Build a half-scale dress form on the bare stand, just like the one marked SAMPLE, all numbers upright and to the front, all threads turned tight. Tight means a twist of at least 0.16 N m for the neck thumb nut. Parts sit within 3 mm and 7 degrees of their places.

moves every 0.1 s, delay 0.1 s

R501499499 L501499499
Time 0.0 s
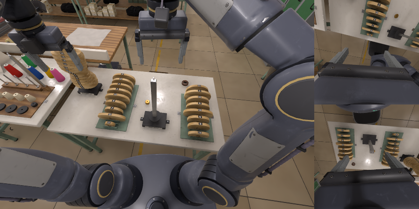C556 R500561333500600500400500496110e550530279 L416571336500600500600500504110e418533260

R501497499 L501496499
R501490499e500491500 L501489499e500491501
R501481499e500482500 L501481499e500482500
R501475498e500477500 L501476499e500477500
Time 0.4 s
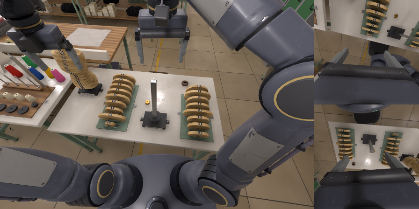C556 R501561334500600500400500496110e549532279 L416571336500600500600500504110e418534260

R501475498e499478501 L501475498e500478501
R501478499e499479501 L501477499e500479501
R501484499e501479499 L501484499e500479499
L501493499
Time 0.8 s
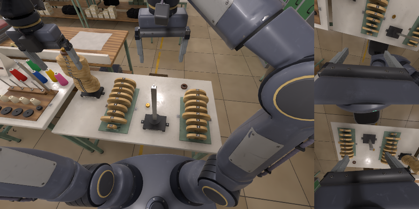C556 R501560334500600500400500496110e549531279 L416570336500600500600500504110e418534261

R501498499
hold
L500498499
hold
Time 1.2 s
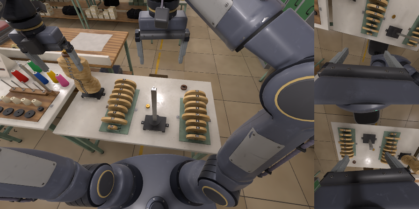C556 R501561334500600500400500496110e550530279 L416571336500600500600500504110e418532260

B499501499
B492506493
R500499498 B479515482
B467524471
B459531463
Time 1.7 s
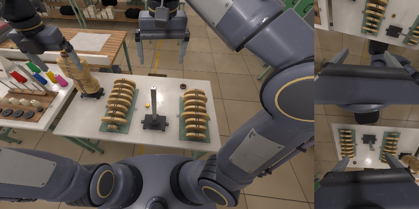C556 R500562333500600499400500496110e549530277 L415571335500600499600500504110e417532258

B456533461
B460530464
B469523473
B481515482
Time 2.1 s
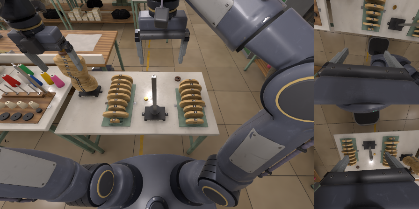C556 R500561333500600500400500496110e550530280 L416571336500600500600500504110e418533261

hold
hold
hold
hold
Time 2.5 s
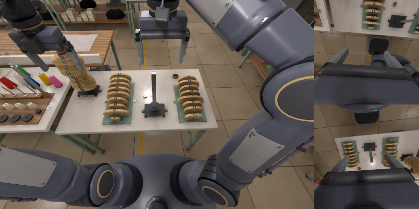C556 R501561334500600500400500496110e550530279 L416571336500600500600500504110e418533260

hold
hold
hold
hold
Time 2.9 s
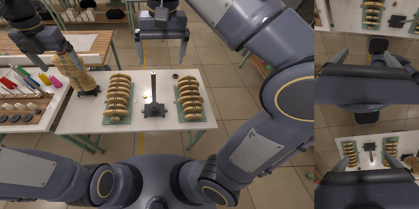C556 R500561333500600500400500496110e550530279 L415571336500600500600500504110e418533260

R505508501500503500460 L506505505500497500460
R509518504499507501460 L512511512499493499460
R516530510498512502460 L520519521498488498460
R521540513498516502500 L525525529498484498500
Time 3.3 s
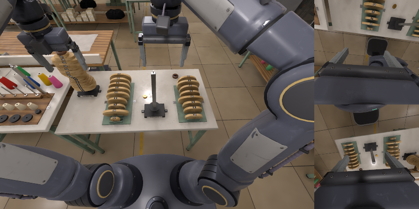C556 R503566335499600499400499503110e551530279 L419575340501600499599499510110e418533263

R523546514498518502500 L528529532498482498500
R523547514498518503460 L529530533498481497460
R523547515498518503460 L529531533498481497460
R523546515498518503461 L529530534499481498461
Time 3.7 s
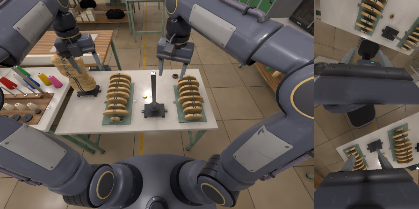C556 R512586341495600496404497528063e557530278 L430587353505600496593497536070e420535276

R524545516498519502500 L529530533499481498500
R526544518498519502500 L527530533498481497500
R528540521498518502500 L518532531498482497500
R531536524498518502500 L507534529498482497500
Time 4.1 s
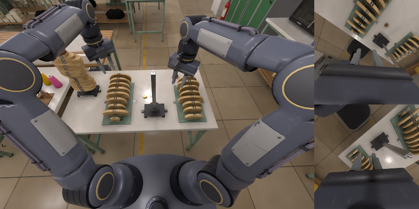C556 R522605349491599494416495553031e558532281 L441600368510599494580495560031e424540291

R532533526498519503500 L493536526498481497500
R532533527498519503500 L483538524499481498500
R532533527498519502500 L479539522499482498500
R533534527498519502500 L479539522498482497500
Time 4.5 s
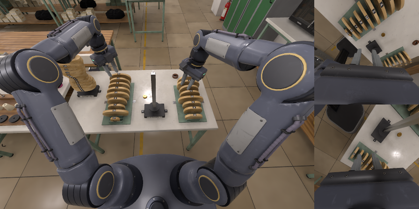C556 R535620360485599494433495574031e558535290 L437616379515599495560495580031e425547303

R533533528498519502500 L478539523498481497500
R533533527498519502500 L478538523498481498500
R532532526498518502500 L478538522498482498500
R533533527498518502500 L478538522498482498500
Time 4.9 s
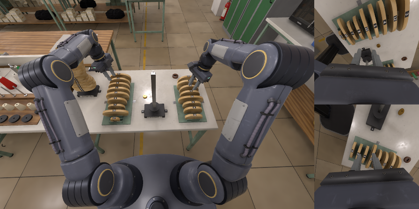C556 R549634372481598494457497590031e559542302 L428633389520598496536497593031e423558313

R532533527498518502500 L479538523499482498500
R532534527499519502500 L479539522499481498500
R526533522499517502500 L483538518499483498500
R520533516499515502500 L487536513499485498500
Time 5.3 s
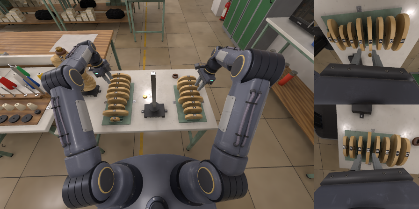C556 R562649384477597497482499598031e563554315 L419649398524597499510499599031e420574322

R511527509499511502500 L492529507499489498500
R504519503500507501500 L497519502500494499500
R501509500 L500509500500497500500
R500502499 L501502499
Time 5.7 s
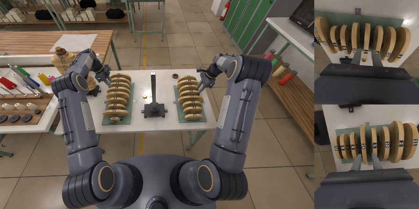C556 R566659388474597499496500600031e566563322 L416661401526597501496500600031e418584326

hold
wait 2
L500499498
R500499498 L500498497
R500498498
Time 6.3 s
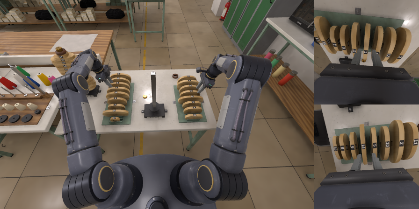C556 R566659388474597499496500600031e566563322 L416661402526597501496500600031e418585327

hold
hold
hold
L504505499
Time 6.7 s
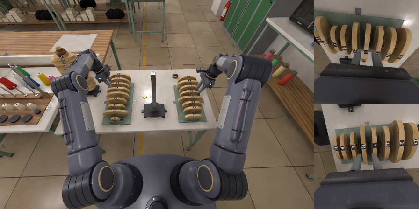C556 R566659388474597499496500600031e566562322 L416661401526597501496500600031e418584326

L507512499
L509519499
L509521499
L507518499501500500500
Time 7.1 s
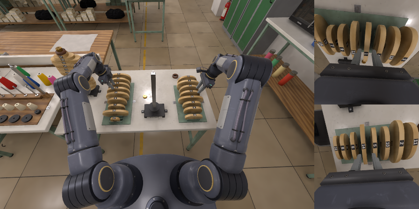C556 R566659388474597499496500600031e566562322 L419667401526597500496501600031e419585327

L504513498
L501506498
hold
hold
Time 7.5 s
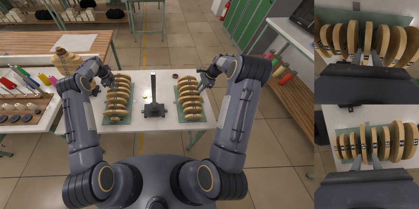C556 R566659387474597499496500600031e566562322 L421672401526597501496500600031e419587328

L500499499500501500469
hold
L500499499500500500500
hold
hold
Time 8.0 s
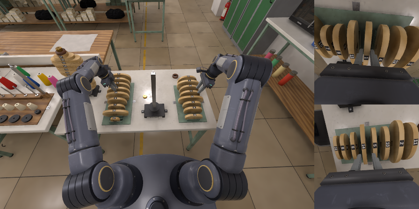C556 R566659388474597499496500600031e566562322 L421672401526597501497500600017e419588328

hold
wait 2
L501492499
L501483499
L500469499
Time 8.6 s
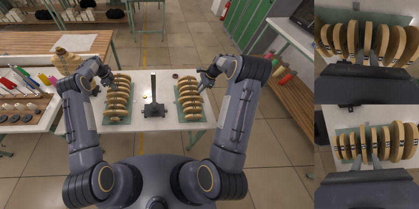C556 R567659387474597499496500600031e566562322 L421670401526597501497500600017e419587328

L500457498
L500447499
L501444499
L501449497502500499500
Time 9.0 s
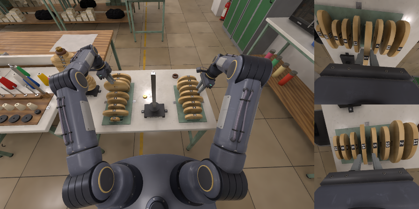C556 R566659387474597499496500600031e566562322 L421651401526597501497500600017e420579325

L502456496506500498500
L504470494511501496500
L507482492515501494500
L508488490518501493500
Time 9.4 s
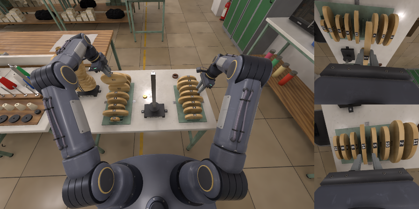C556 R566659387474597499496500600031e565562322 L422636400529595512497489599017e419568318

L508489489519501493500
L507489489518501493500
L507489490518501493500e478485469
L507489490519500492500
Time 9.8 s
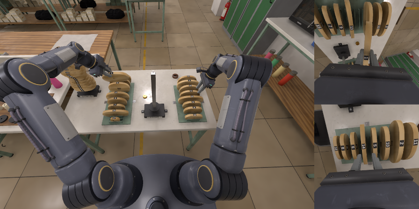C556 R566659388474597499496500600031e566563322 L425632396539585536496463593017e412555304

L507489490519500492500
L507488489519501493500
L508488489519502493500
L508488489519501492500
